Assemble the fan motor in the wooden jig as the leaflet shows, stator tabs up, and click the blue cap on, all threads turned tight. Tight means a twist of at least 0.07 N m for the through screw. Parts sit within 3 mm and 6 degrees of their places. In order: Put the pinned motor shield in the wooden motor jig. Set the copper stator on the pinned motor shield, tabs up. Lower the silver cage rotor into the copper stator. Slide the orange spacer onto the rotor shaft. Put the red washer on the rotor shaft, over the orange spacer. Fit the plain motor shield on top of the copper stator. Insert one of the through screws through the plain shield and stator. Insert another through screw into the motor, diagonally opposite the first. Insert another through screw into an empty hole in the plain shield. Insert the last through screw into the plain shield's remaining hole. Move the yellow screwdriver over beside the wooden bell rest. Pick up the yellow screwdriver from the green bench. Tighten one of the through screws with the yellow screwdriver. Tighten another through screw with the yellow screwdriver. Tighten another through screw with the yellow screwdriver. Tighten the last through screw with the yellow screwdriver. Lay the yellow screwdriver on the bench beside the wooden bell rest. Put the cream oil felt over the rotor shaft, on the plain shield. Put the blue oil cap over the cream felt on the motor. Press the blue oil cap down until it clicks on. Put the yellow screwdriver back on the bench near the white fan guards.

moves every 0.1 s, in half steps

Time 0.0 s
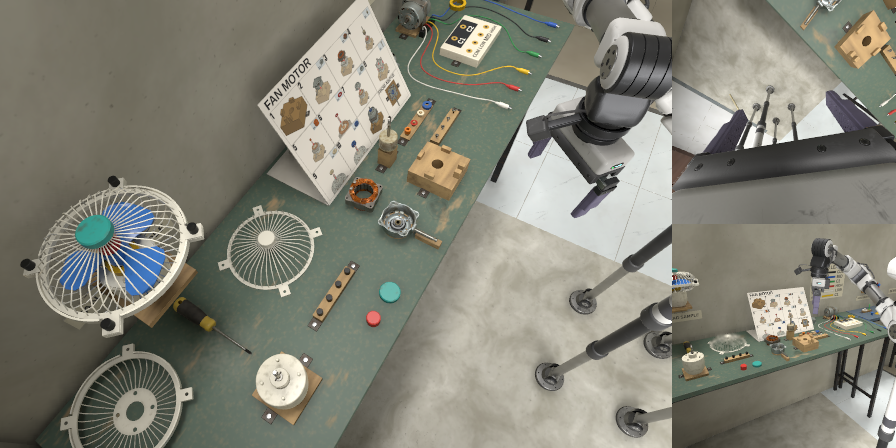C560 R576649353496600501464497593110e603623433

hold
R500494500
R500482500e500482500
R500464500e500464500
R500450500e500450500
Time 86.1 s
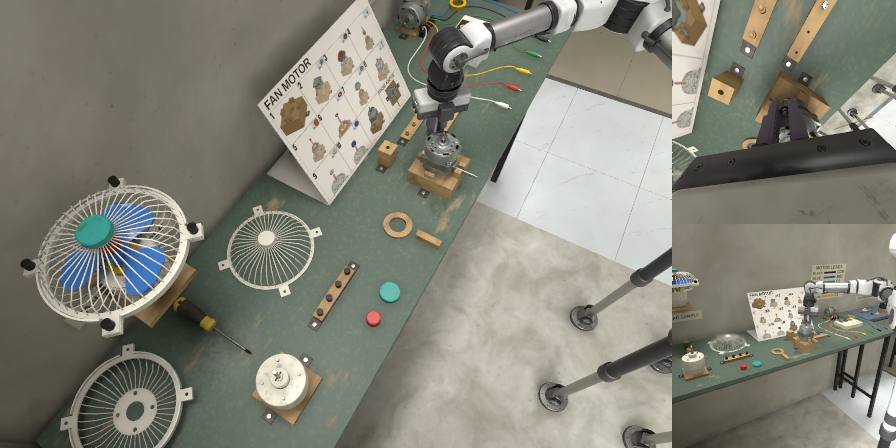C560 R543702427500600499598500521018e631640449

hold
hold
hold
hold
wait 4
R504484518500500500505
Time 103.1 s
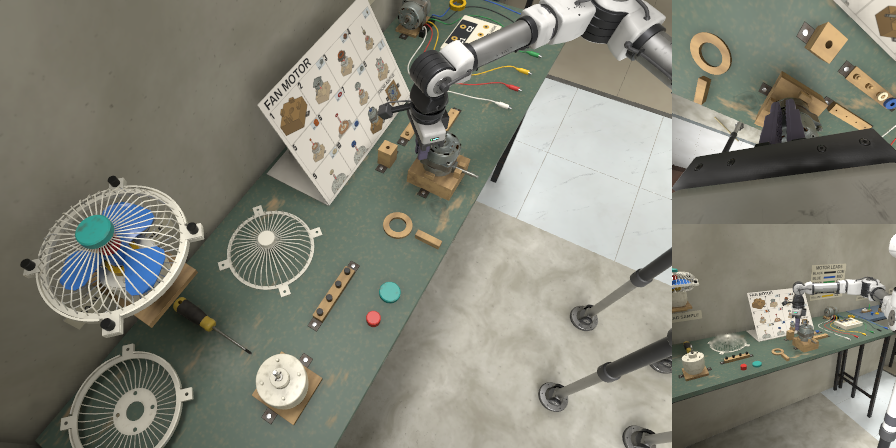C560 R534703412502600500479500598008e618640444

hold
R500500500
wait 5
R500500500500500500510
R500500500500500500507
hold
hold
hold
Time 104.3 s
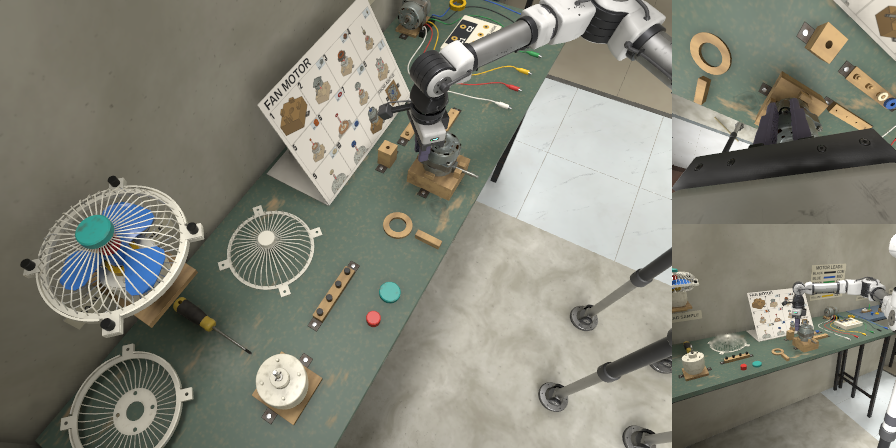C560 R534703412502600500479500598018e618640444

hold
hold
hold
R493480501
R487456499
R488426498
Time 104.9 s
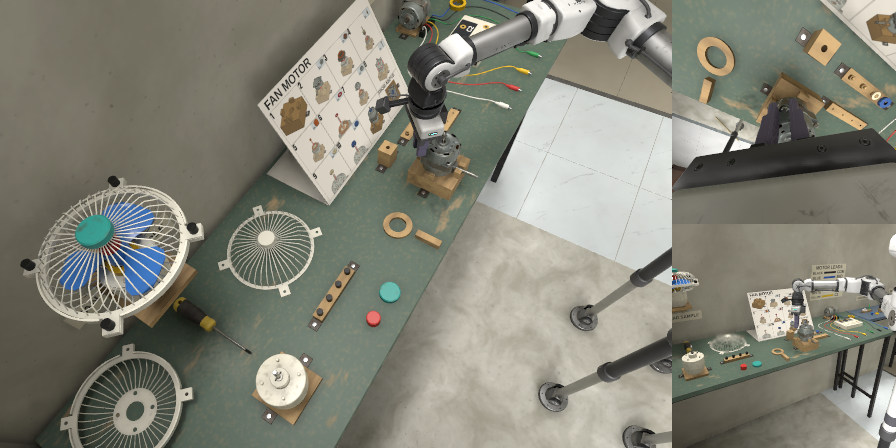C560 R532697412501600500479500598015e617638443

R496416495502496501540
R499426490507472508540
R498452483510446515540
R497468480517426519537
R496472479521418519500
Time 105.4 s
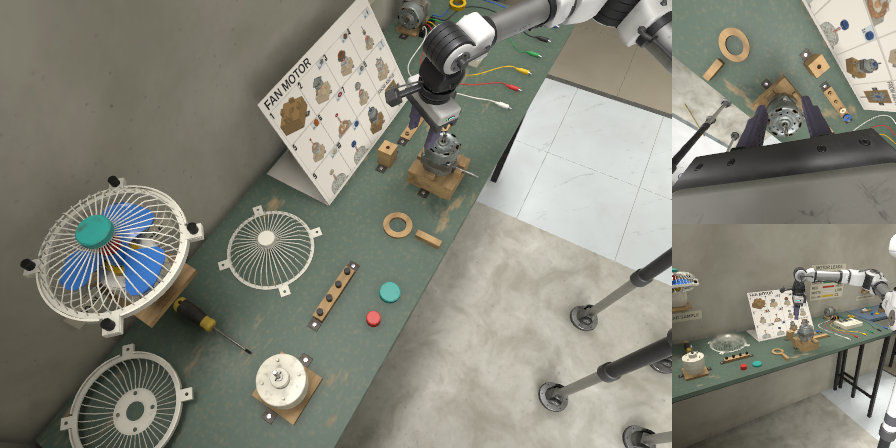C560 R532682409490599507444488582055e619630442

R497472477527412517500
R497474477531410518500
R497476473537408516500
R498480471543408513500
R498484467548410509500
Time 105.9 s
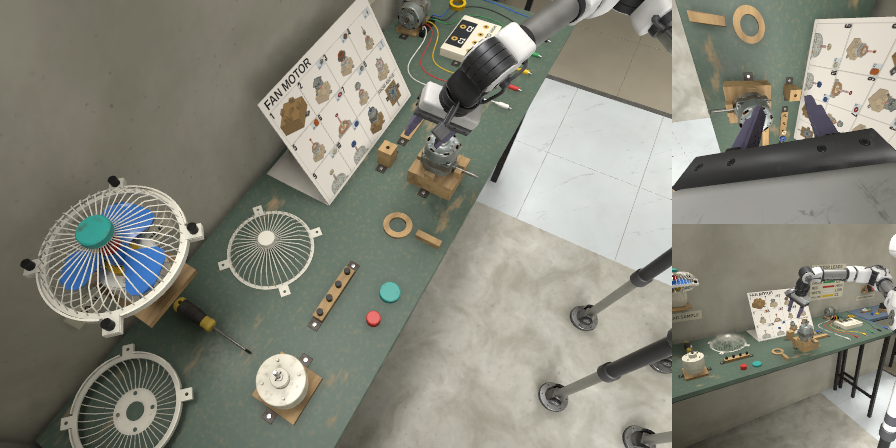C560 R531676402465592520408463512056e624624444

R497484469552412509500
R498486471556416506500
R497486477558420503500e505488498
R497488480559426501500e501506503
R495488484560432499500e497514505
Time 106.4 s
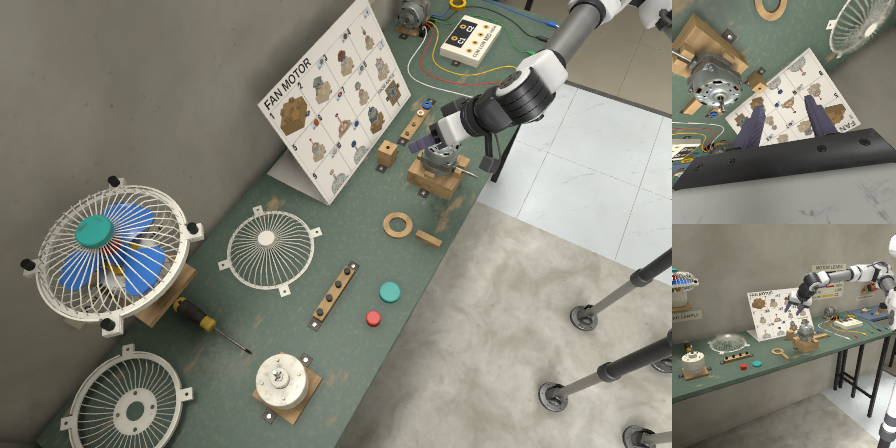C560 R530673396444577530429474434056e626620443

R497488485560440499500e496504500
R498490483556448499500e495488493
R499494490535468499500e499484493
R499496497514488499500
hold
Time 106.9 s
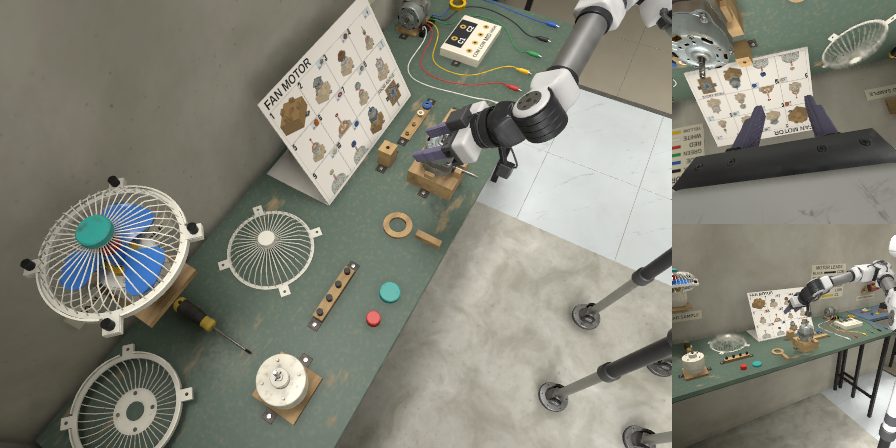C560 R530671394435567535453500412056e625618442

hold
hold
B500502500
B501506500
B502511500
B503515500
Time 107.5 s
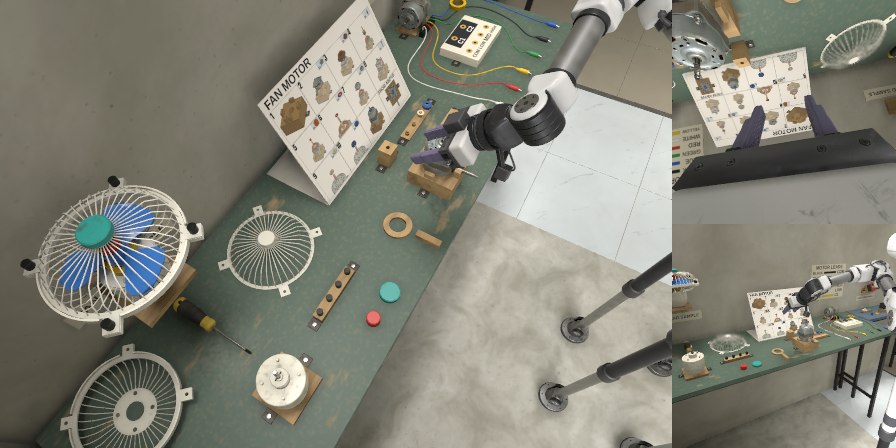C560 R528671392435567535452500412056e624618440

B504519500
B504524500
B505528500
B506531500
B507534500
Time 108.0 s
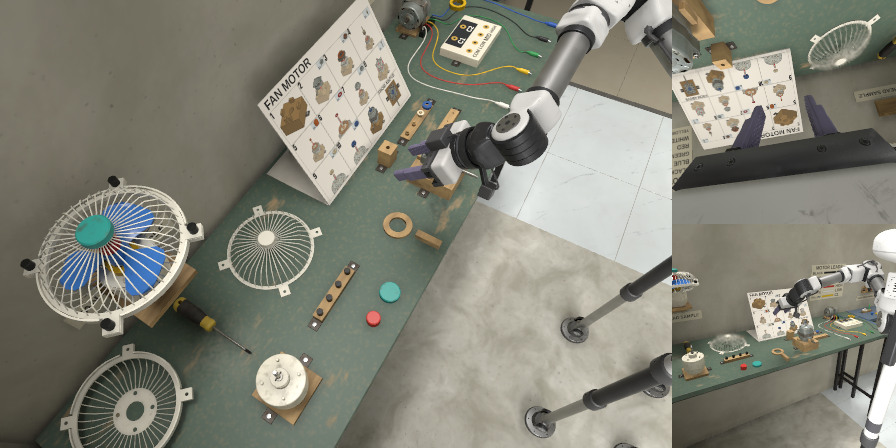C560 R519671382435567535452500412056e616618431

B507538500
B507541500
B507543500
B508544500
B508546500
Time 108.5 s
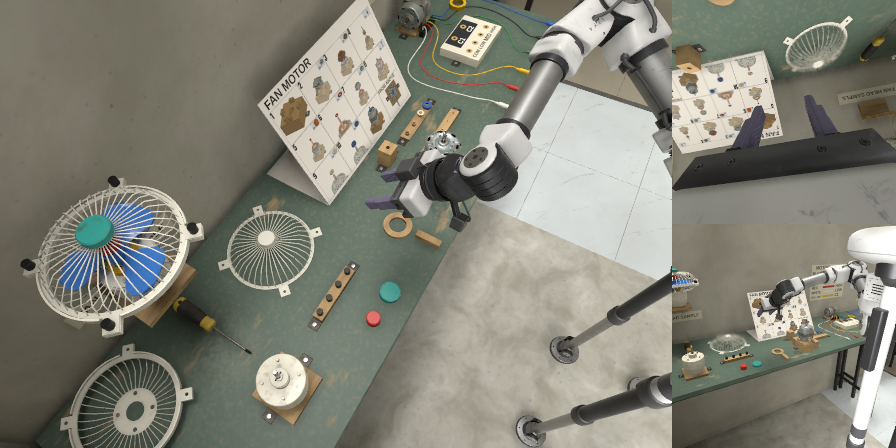C560 R505671366435567535452500412056e602618416

B509547501
B509548501
B509548500
B508548500
B508547500
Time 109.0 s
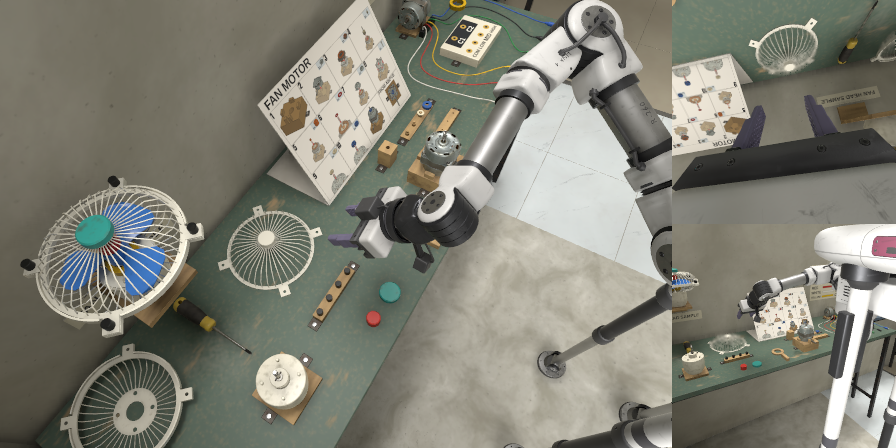C560 R488671348435567535452500412056e585618398

B508546500
B508544500
B508542500
B508540500
B507537500
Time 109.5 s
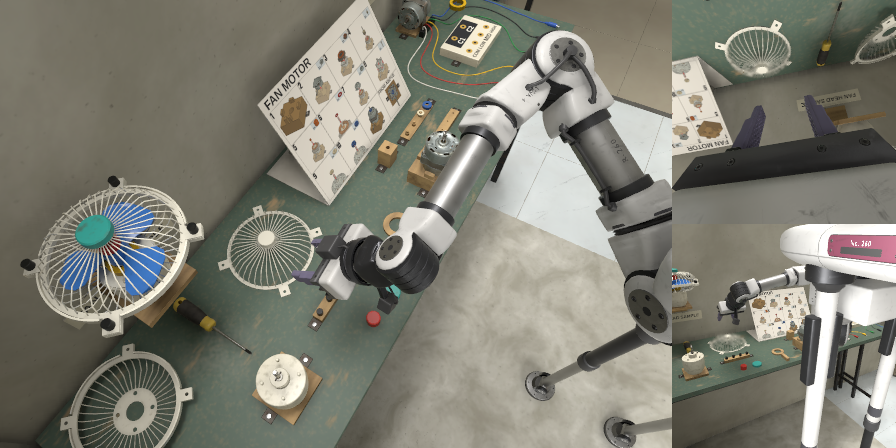C560 R473671332435567535452500412056e570618381

B506534500
B505531500
B505527500
B504523500
B504519500
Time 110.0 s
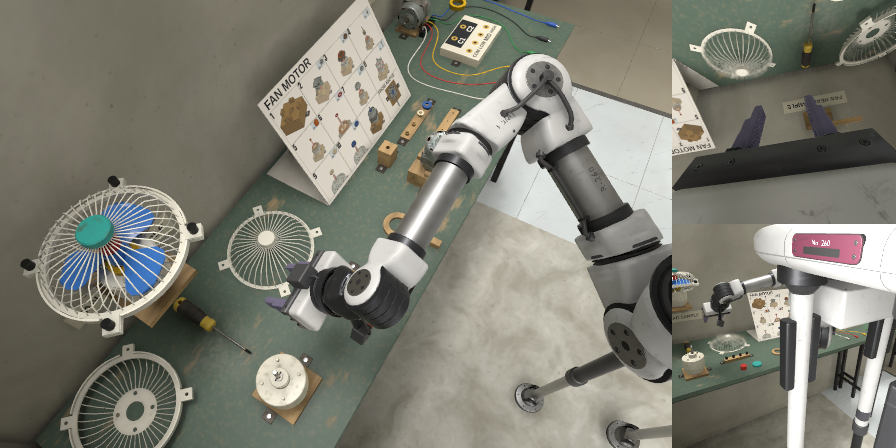C560 R464671321435567535452500412056e560618370

B503515500
B502510501
B501505500
hold
hold
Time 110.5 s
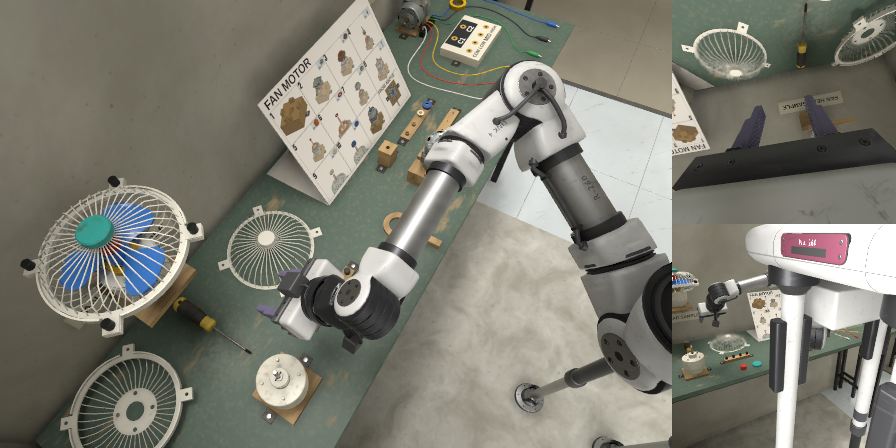C560 R461671319435567535452500412056e557618367

hold
hold
R484518507501494503500
R466538515502488505500
R447562525502482508500
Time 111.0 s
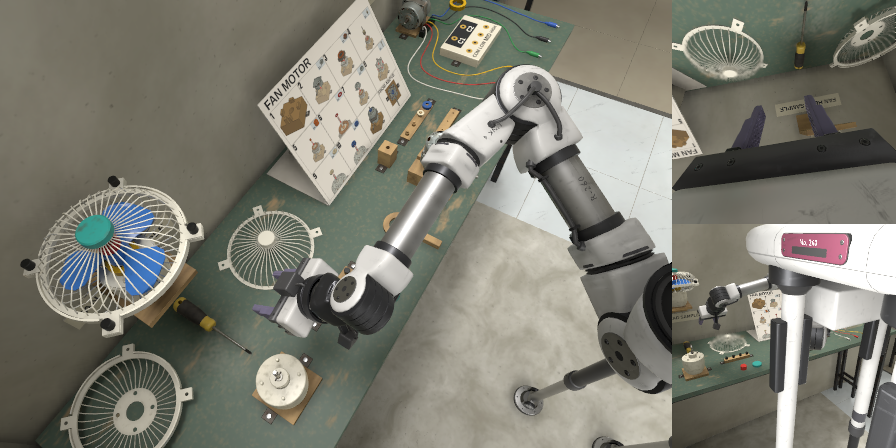C560 R457676321432565532457499410056e557621368

R434572527505478512500
R429580529505474512500
R427582528505474512500
R423580526503478511500
R418578518503480511500
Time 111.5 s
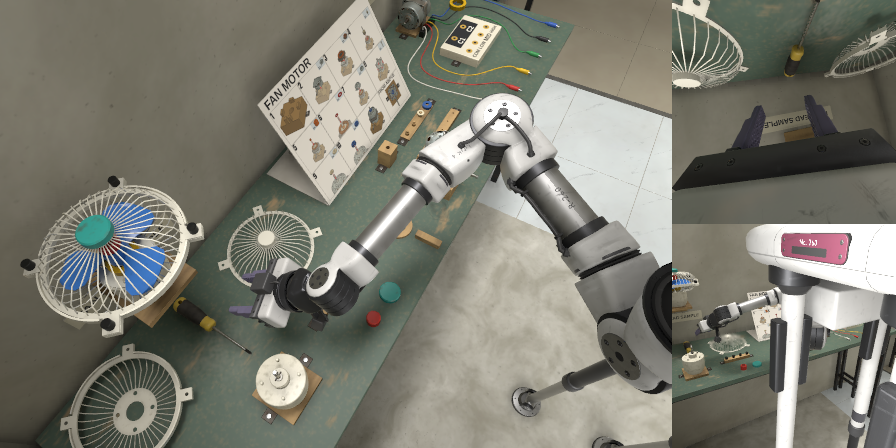C560 R438696328421557520476500403056e554637371

R413572508502484508500
R414568502502488508500
R426556497502492505500
R444542498500494504500
R467520497
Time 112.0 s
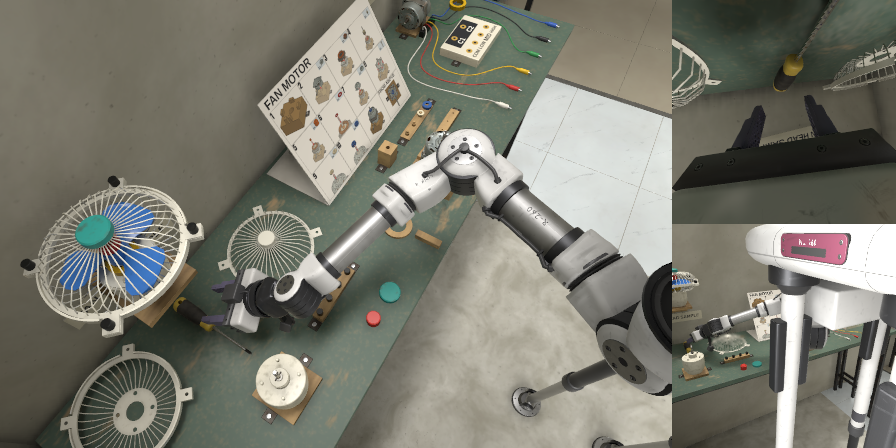C560 R420710328416553513484500401056e544651366

hold
hold
hold
R490508501499506497500
R479516500498512495500
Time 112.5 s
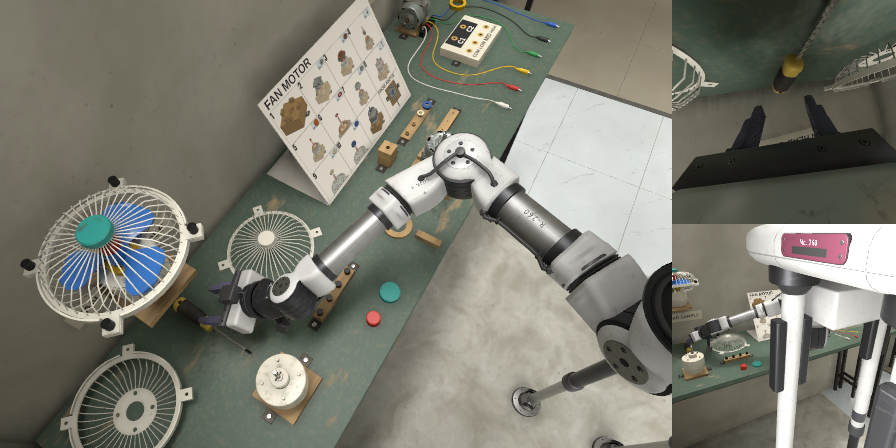C560 R419711328417554515482500402056e542652365

R467526497499520490500
R462530499498526487500
R462534499498530487500
R467534502495532488500
R476536502495530488500
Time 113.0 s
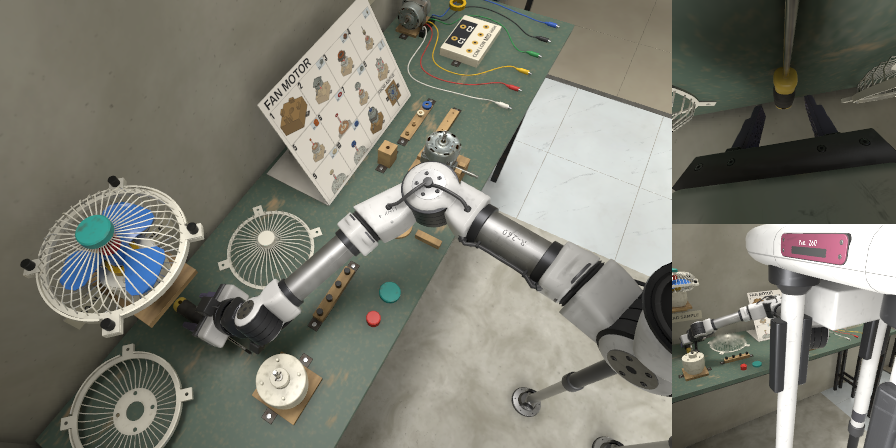C560 R410719328429562532459500409056e529655353

R485534503496530491500
R492528502498524492500
R495522502497518494500
hold
R500504500500504500500
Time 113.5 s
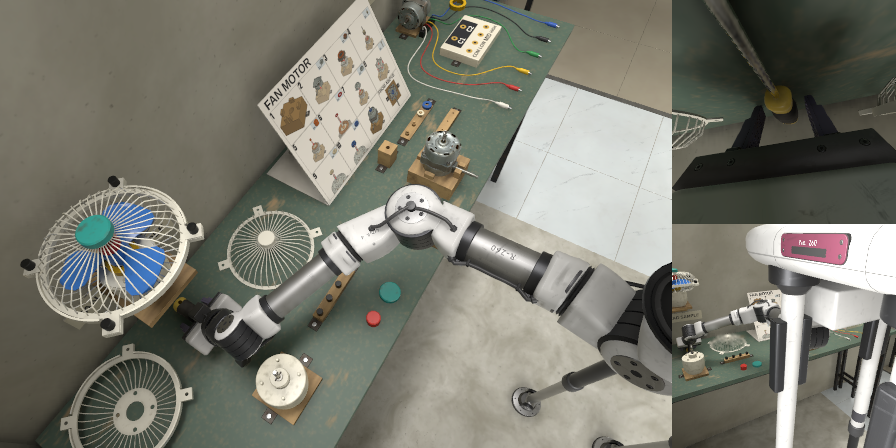C560 R408725328438567540446500416056e522659345

hold
R500500500500500500460
R500500500500500500460
R500500500500500500460
hold
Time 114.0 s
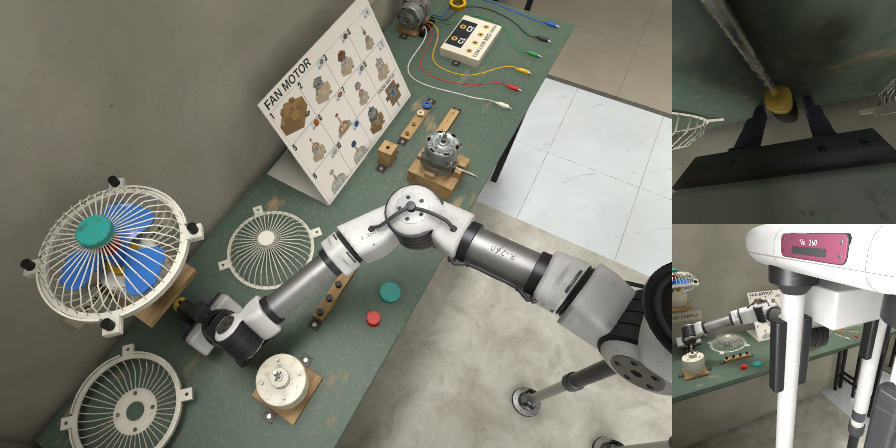C560 R408725328438567541445500416045e522659345

R500500500500500500460
R500500500500500500463
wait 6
R503490499501492503500
R505478498503482506500
R513464498504472509500
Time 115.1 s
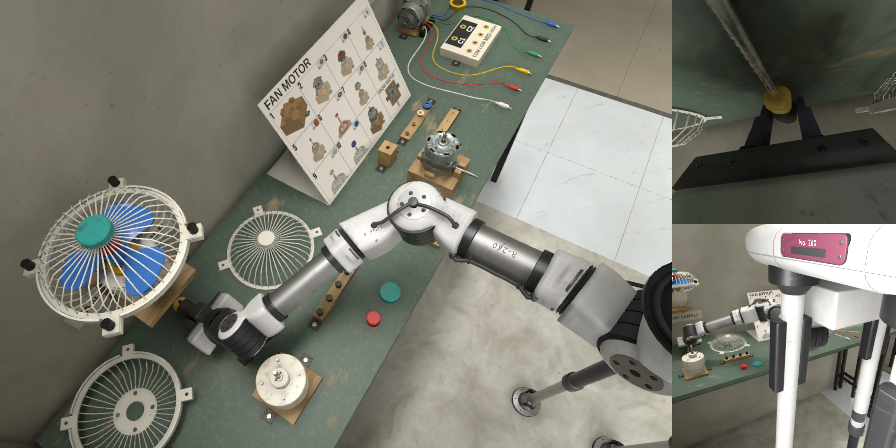C560 R409723328434565538450500413033e523658347

R520458497505466512500
R535454499506462515500e564482566
R550452501506464515500
R568444502502470513500
R581436502502478508500
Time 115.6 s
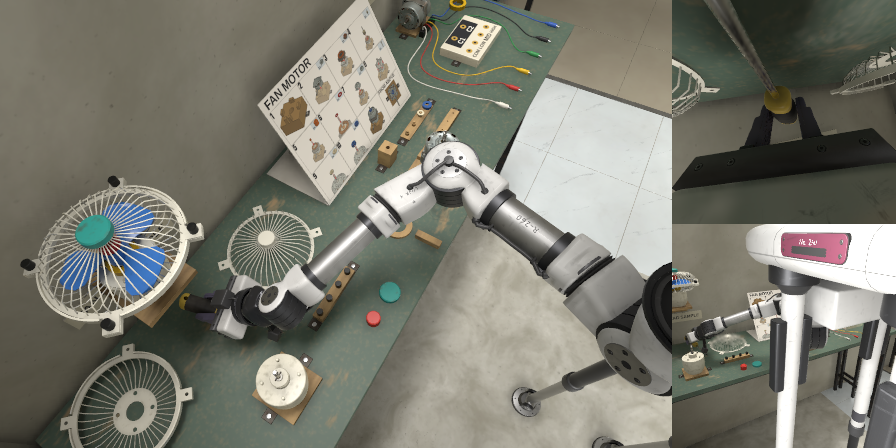C560 R419712328419556519477500403033e540652363

R592430504499494502500
R597434504498510495500
R590442503496526491500
R581452500494534490500
R569464500493540489500
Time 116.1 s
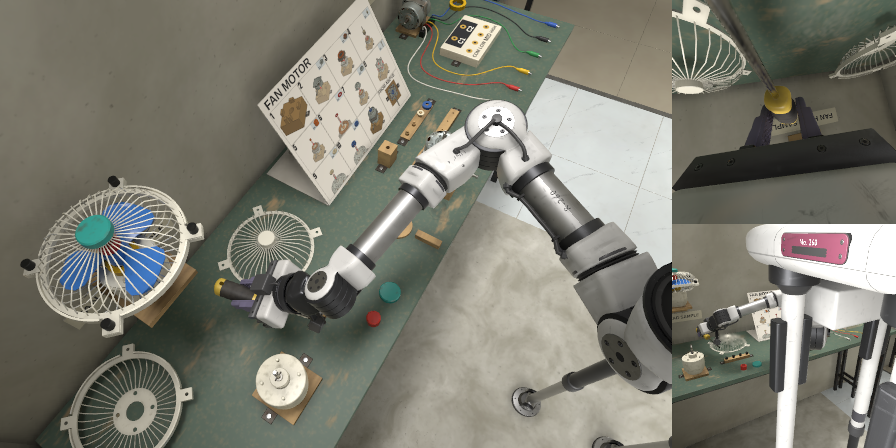C560 R441696328423558525468499405033e553639371

R560472499493542487500
R554474498493542487500
R552476497493540489500
R552476497493540489500
R552476497493540489500
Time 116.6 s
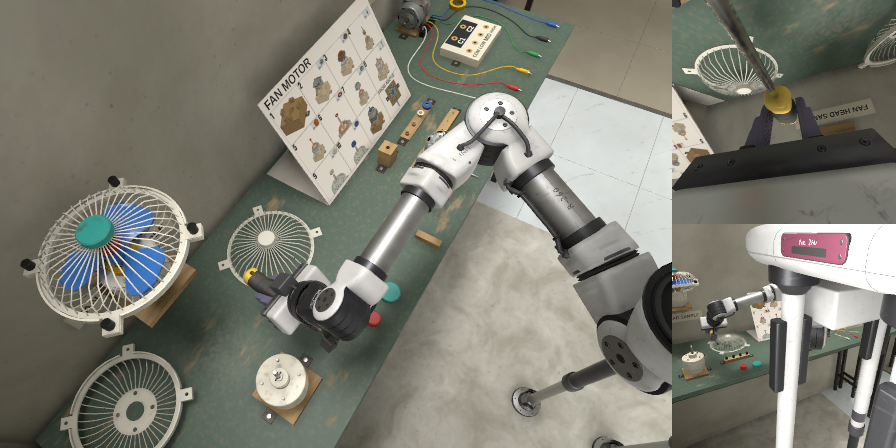C560 R456690328441567544438498421033e550633368

R553478496493542489500
R551478495493540489500
R544480495494534490500
R534484496495526493500
R520492497498516496500
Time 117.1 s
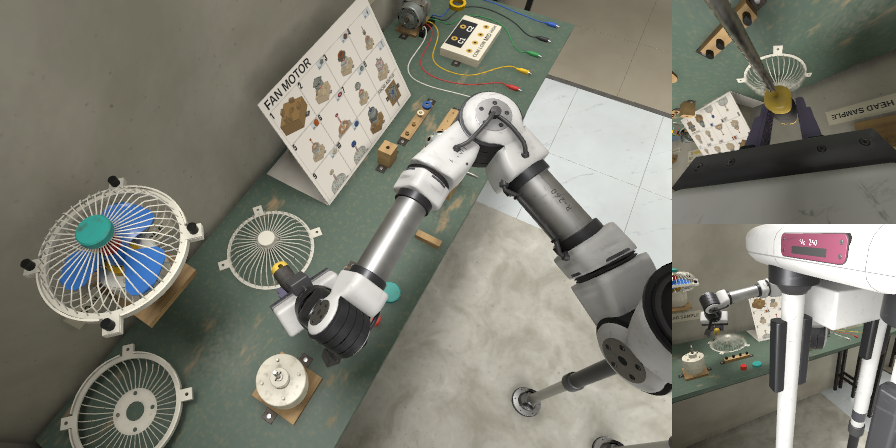C560 R467685327461574555418500443033e546630365

hold
hold
hold
B500499500
B498495500
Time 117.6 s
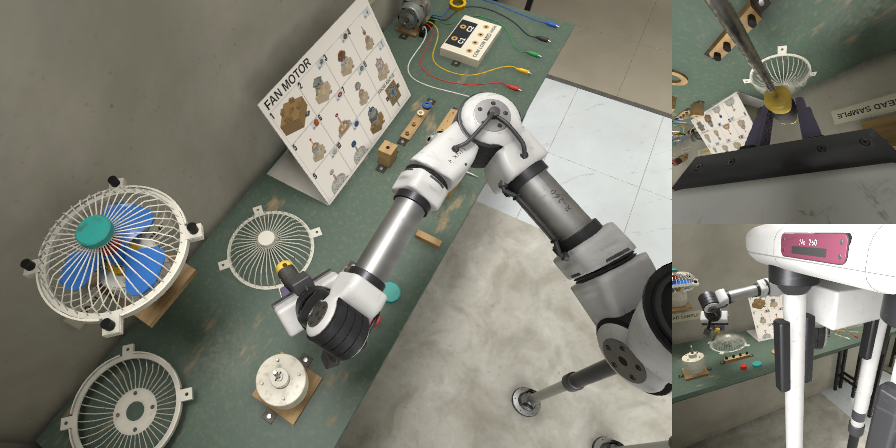C560 R468684327463574556416500445033e545630365

B496489500
B494482500
B493476500
B491471500
B489467500
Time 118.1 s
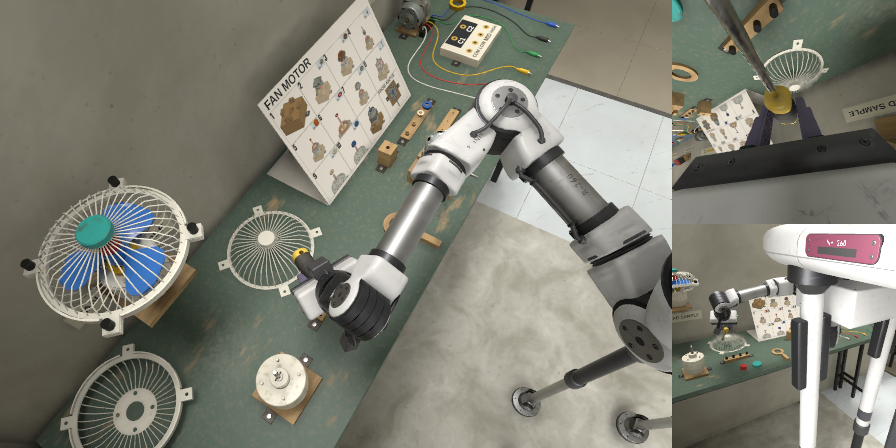C560 R477684334463574556416500445033e553630371

B488463500
B487460500
B486457500
B485455500
B485454500
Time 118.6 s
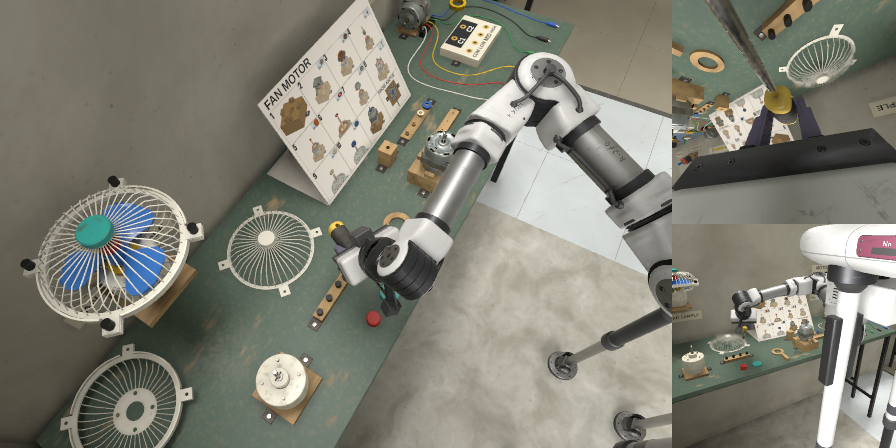C560 R494684348463574556416500445033e569630384

B486455500
B486456500
B486457500
B487460500
B488463500
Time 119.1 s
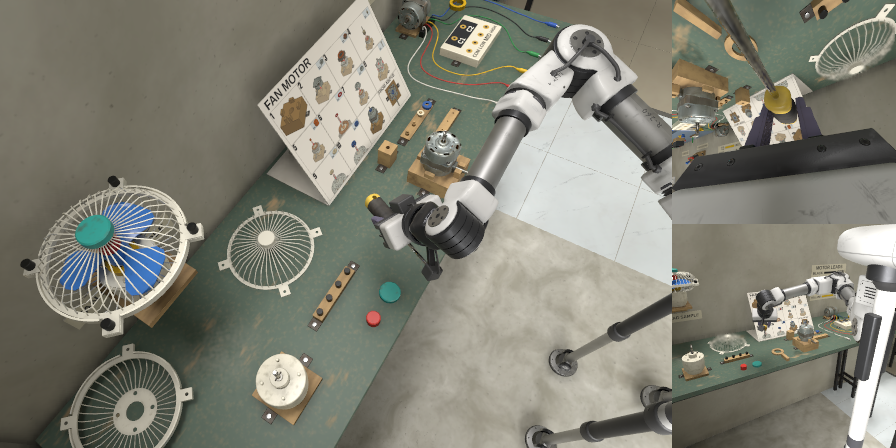C560 R511684363463574556416500445033e587630399

B489467501
B491472501
B493477500
B495483499
B496489500
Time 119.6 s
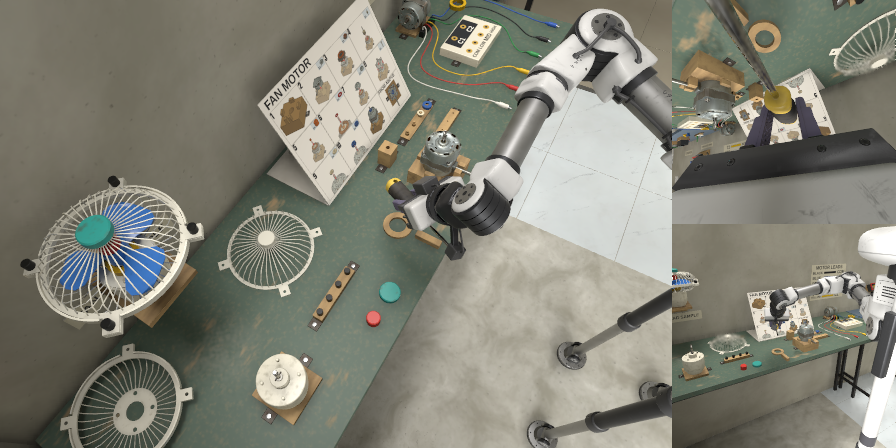C560 R521684371463574556416500445033e598630408

hold
hold
hold
hold
hold
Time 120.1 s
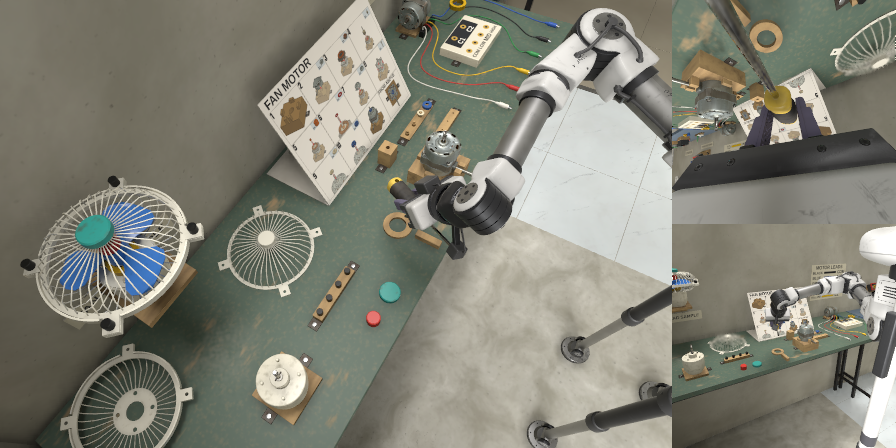C560 R521684371463574556416500445033e598630409

hold
hold
R498506495484518505500e496496495
R497512489468536507500e495500497
R494512485458550509500e490514497
R495514484457554508500e494528503
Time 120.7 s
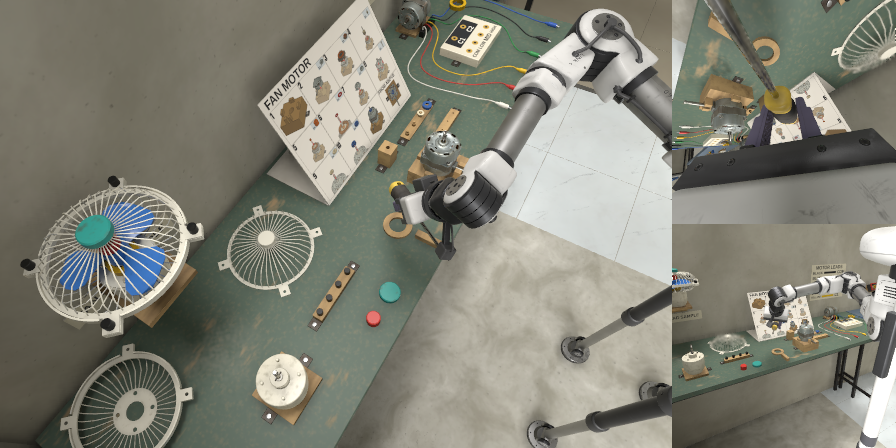C560 R521686369471582549407488464033e597631408

R497514485458558506500e492512498
R497514485459562504500e494510499
R497512485461568501500
R498514483460572498500
R498518483462574494500
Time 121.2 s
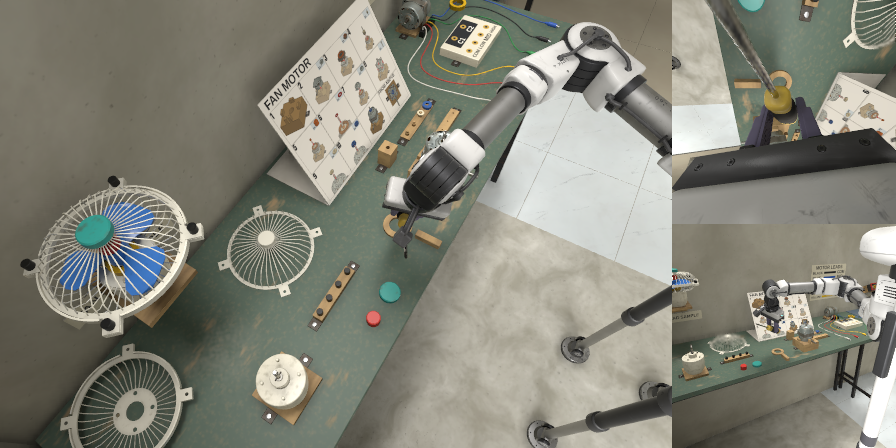C560 R520690365491596527404484525033e595636408

R497524485466576490500e484518491
R497526485471578486500e484506488
R497524485473580483500e482510487
R498524483475580479500e483528490
R497524485478580474500
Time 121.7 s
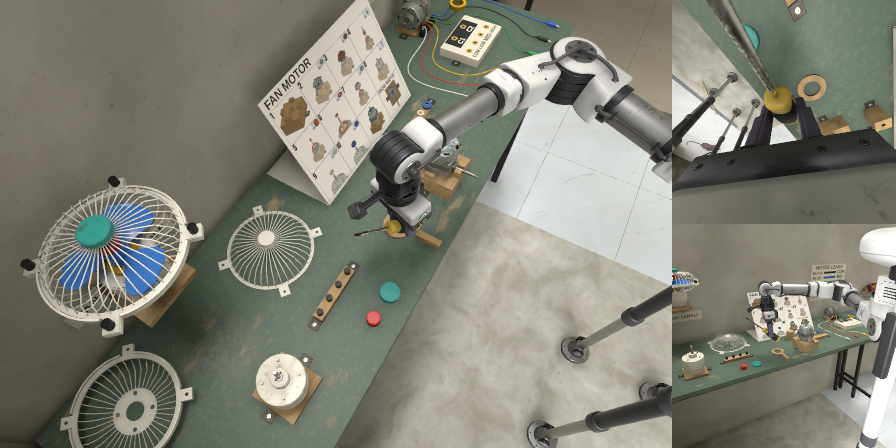C560 R520696361513599500442508581033e590642405

R496524482483578470500
R498524483487576465500
R500524488491574463500
R502524492493570459500
R502522492497566457500
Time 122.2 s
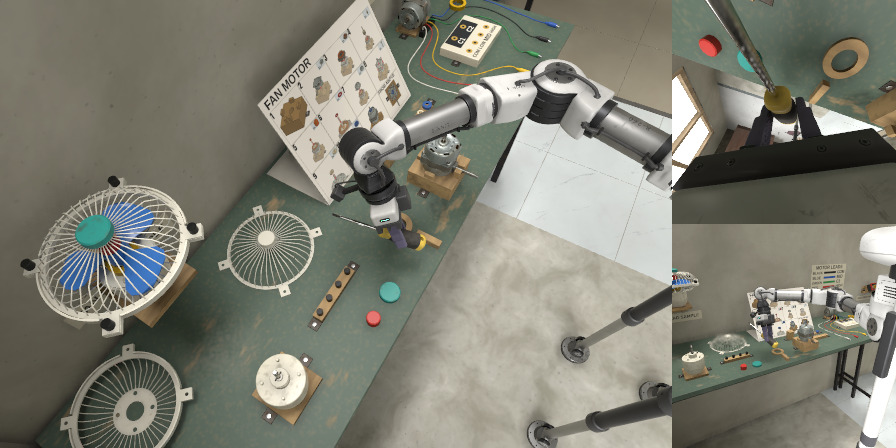C560 R519702358534590473509525596033e585649401

R502522492499562453500e476510477
R501522494502558453500e481506478
R502522497503554454500e476514477
R501522494505548455500
R500526496506542457500
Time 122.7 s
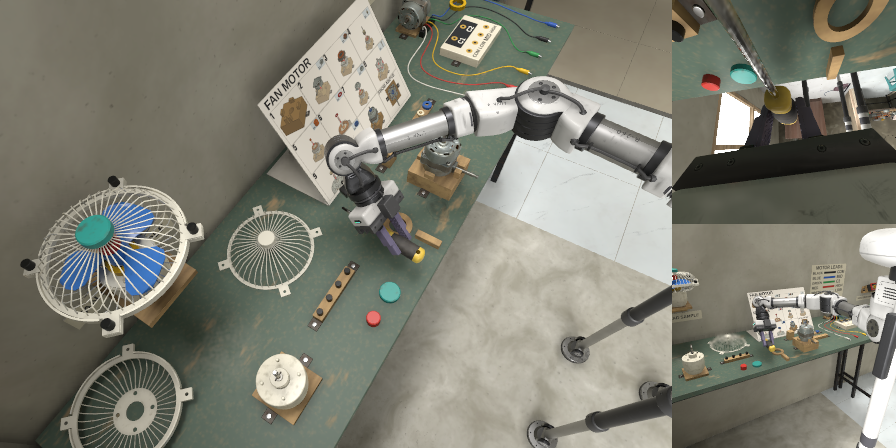C560 R520707356550573453561509579033e579654395

R499544497502526471500
R500566500
R500572500
R499562502502500501500
R500536500
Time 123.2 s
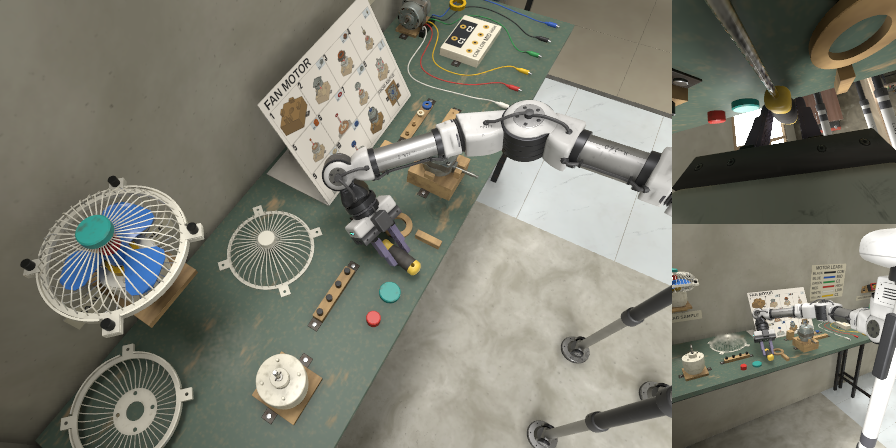C560 R519721356553567448570500571033e577663391

hold
R500500500
hold
hold
R500502500
R500508500
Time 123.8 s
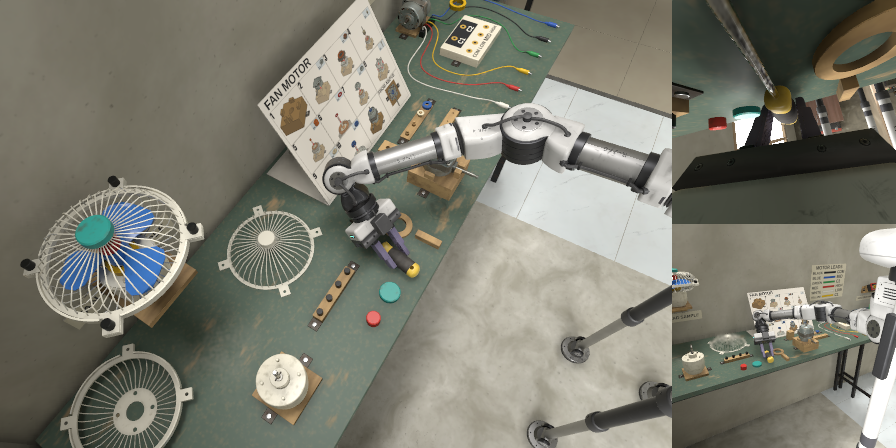C560 R519723356553567448570500571033e576663390

R500512500
R498512499
R498508499
R500500500
hold
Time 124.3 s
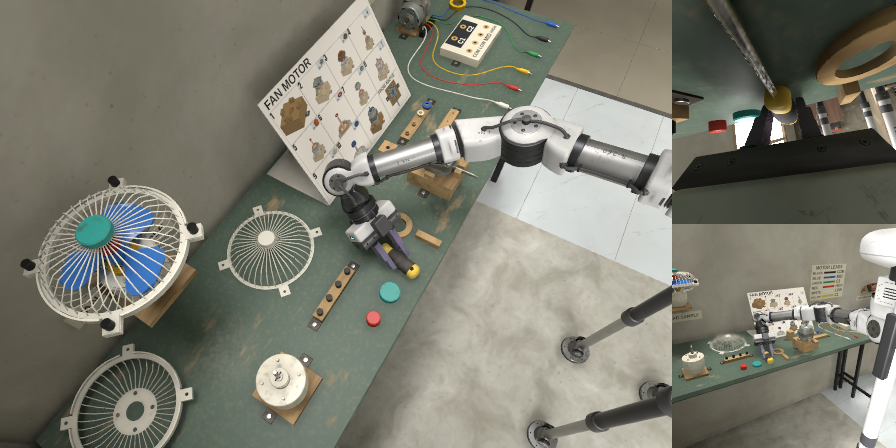C560 R519725356553567448570500571033e576664390

hold
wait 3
R498500499500500500514
hold
hold
hold
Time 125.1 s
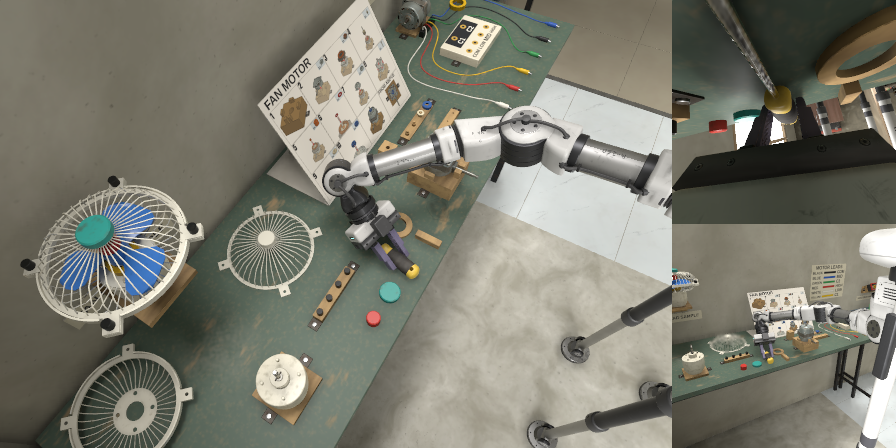C560 R519725355553567448570500571040e576664390

hold
hold
hold
hold
R503494499511500513500
R504488498525500525500
